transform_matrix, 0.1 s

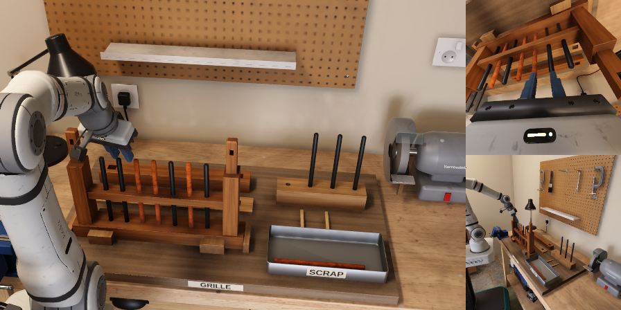R 410 76 288, 43 -1 -90, 2 100 0, 26. Camera -455 -477 1001, 77 26 -58, 32 -95 1
matrix: -0.904 0.023 0.426 0.410 0.020 1.000 -0.012 0.076 -0.426 -0.002 -0.905 0.288; gripper: 0.026

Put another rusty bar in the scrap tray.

matrix: -0.893 0.159 0.420 0.413 0.143 0.987 -0.069 0.068 -0.426 -0.001 -0.905 0.286
